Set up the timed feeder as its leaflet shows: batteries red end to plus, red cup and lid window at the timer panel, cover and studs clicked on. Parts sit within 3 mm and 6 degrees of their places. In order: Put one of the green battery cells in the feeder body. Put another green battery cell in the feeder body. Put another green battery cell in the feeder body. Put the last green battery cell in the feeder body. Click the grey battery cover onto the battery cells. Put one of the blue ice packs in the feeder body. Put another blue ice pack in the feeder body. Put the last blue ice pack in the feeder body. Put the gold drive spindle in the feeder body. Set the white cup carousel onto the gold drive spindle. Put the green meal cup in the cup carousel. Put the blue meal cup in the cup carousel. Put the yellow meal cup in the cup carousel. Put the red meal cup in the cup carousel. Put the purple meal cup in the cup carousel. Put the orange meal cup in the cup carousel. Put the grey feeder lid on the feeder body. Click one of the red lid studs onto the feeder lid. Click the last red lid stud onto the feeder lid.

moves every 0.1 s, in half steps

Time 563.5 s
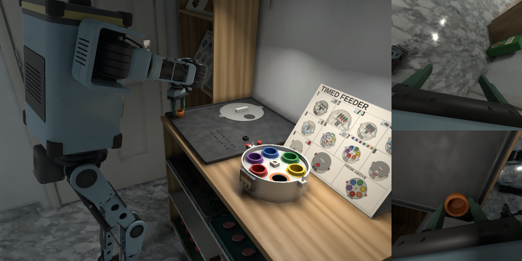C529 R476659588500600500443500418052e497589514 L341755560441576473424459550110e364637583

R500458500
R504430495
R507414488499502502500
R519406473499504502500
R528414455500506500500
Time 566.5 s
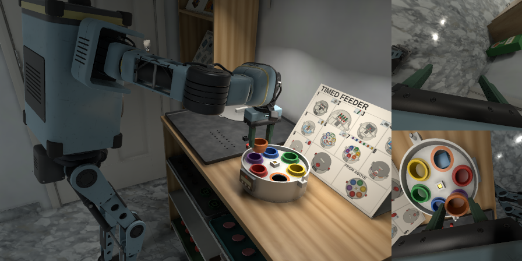C529 R553633462500600500407500464052e505562403 L341755560441576473424459550110e364637583

R552504411500512500500
R549510420500512500500
R540516432498510499500
R526530456
R512540481
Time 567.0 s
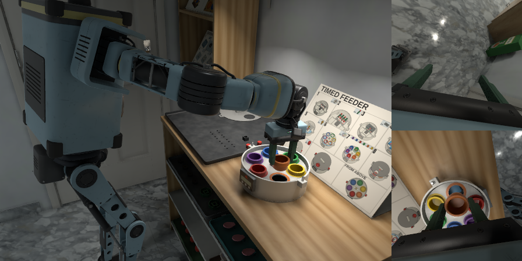C529 R565637443500600500404500472052e503561401 L341755560441576473424459550110e364637583

R501536496
R500524500501502498500
R499512502
R499504502500500500500
hold
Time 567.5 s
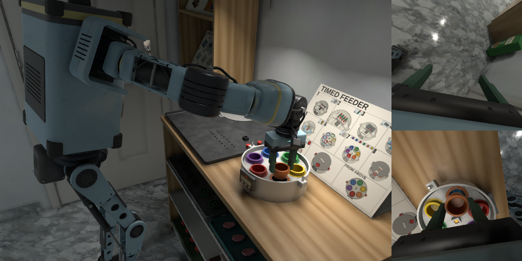C529 R565643443500600500404500473052e504563402 L341755560441576473424459550110e364637583

hold
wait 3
R500504496502500501500
R499506491
R498508493
R499510497
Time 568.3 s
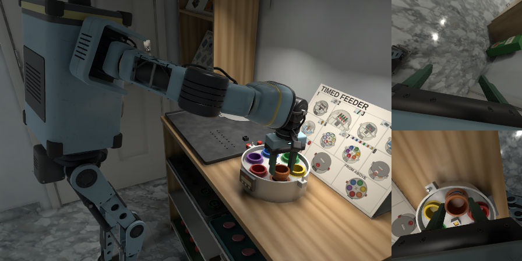C529 R565644441500600501404500473052e503563402 L341755560441576473424459550110e364637583

R500512500
R500514500
R500516500
R500516500
R500516500
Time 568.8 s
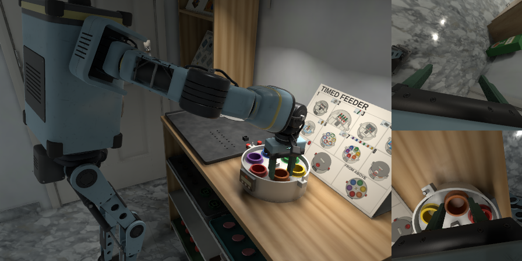C529 R565648441500600501404500473052e504564402 L341755560441576473424459550110e364637583

R500514500
R500508500
hold
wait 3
R500500500500500500510
R500500500500500500506
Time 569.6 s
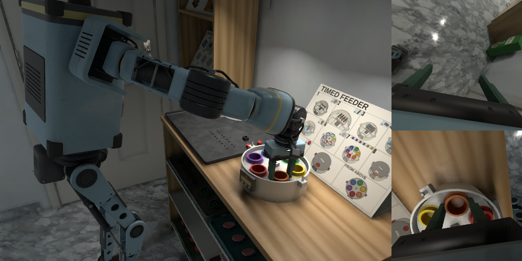C529 R565650441500600501404500473058e504564403 L341755560441576473424459550110e364637583

hold
hold
R500492500
R500476500
R500460500
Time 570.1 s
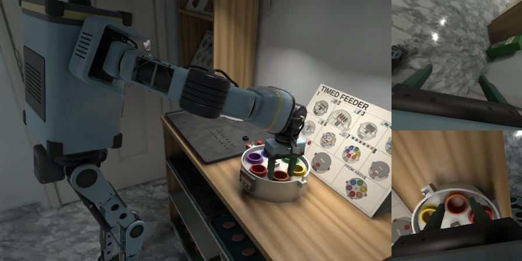C529 R565648441500600501404500473058e504564402 L341755560441576473424459550110e364637583

R499446502
R499444502
R500450500
R500464500
R500474500
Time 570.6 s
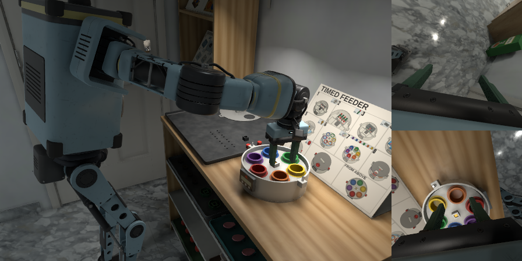C529 R565634441500600501404500473058e502560400 L341755560441576473424459550110e364637583

R500486500
hold
hold
hold
B500500504
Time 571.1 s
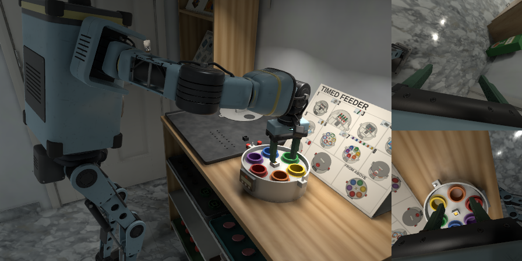C529 R565633441500600501404500473058e502560399 L341755560441576473424459550110e364637583

B501502514
B503504528
B504506541
B504508553
B505510563
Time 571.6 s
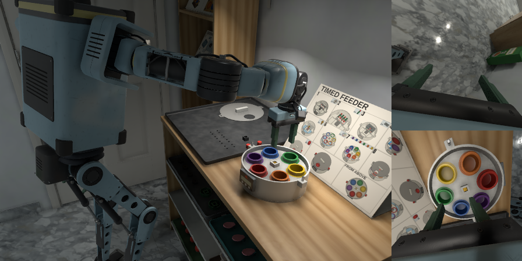C529 R572633469500600501409500459058e513560416 L333755555446576465417459539110e354637581

B505511569
R499498502 B505512573
B506512572
B506511569
B505510563
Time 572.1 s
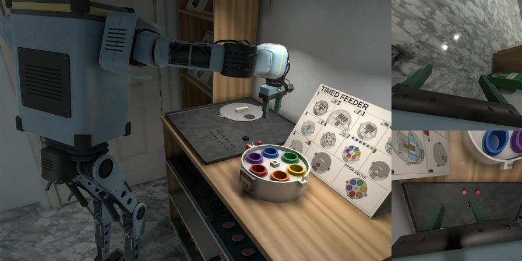C529 R572632524500600500423500436058e530560456 L319755543457576452410459515110e333637573

B504508553
B503506542
B502504528
B501502514
hold
